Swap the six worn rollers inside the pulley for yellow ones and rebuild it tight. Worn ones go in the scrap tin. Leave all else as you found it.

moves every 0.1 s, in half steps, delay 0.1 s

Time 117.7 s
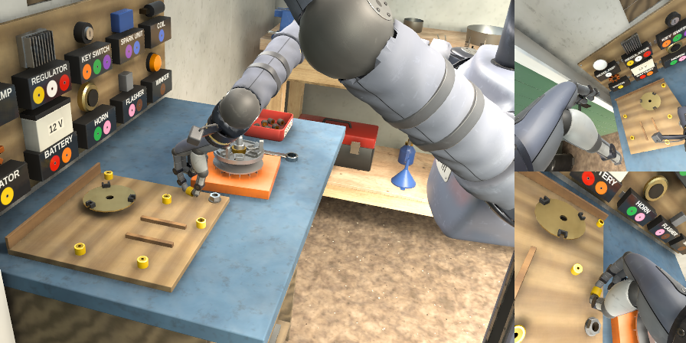C527 R472638489500600500418500557004t515532624i516560625m506543574r490540566l479539559e532567543 L468535450500600500600500492096t515512623i521394624m504394625r487393622l472396602e522533390

R500498502t500501500i500499500
R504486506502502500500t500505498i500495498m500500499r500500499l500501499
R512468510504504500500t501510496i501490496m500500497r500500497l500500497
R524448522508508502500t501512496i502489496
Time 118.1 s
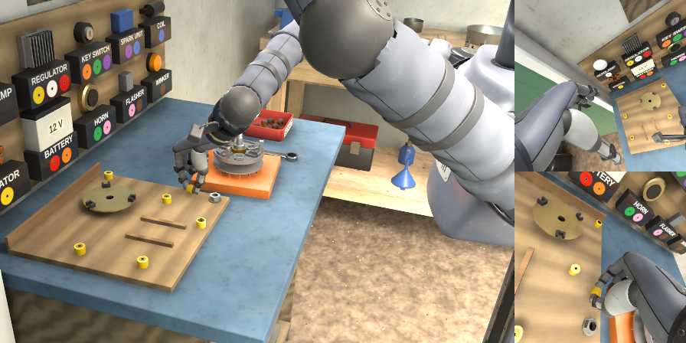C527 R472636490500600501418500558002t515533624i516559625m506543574r490540565l479539559e532567543 L468535450500600500600500492096t515512623i521394624m504394625r487393622l472396602e522533390

R536432536514514502500i502489496m500500497r500500497l501500497e516452512
R548420550520518500500m500500497r500500497e522440514
R558416558524522498500m500500497r500500497l501501498e526438514
R564418566528526498500m500500497r500500497l500500498e532432514
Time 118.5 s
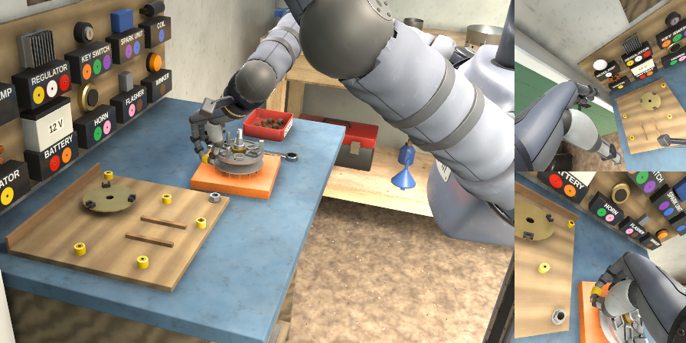C527 R481621499500599512425492565002t515534624i516558625m507543569r490540561l479539555e535557546 L468535450500600500600500492096t515512623i521394624m504394625r487393622l472396602e522533390

R568428570530528498500e538412494
R568452570528528496500m500500497r500501497l500500498e542404482
R564480568526528494500e532430478
R550522552522524494500m500500497l500501499e508476486
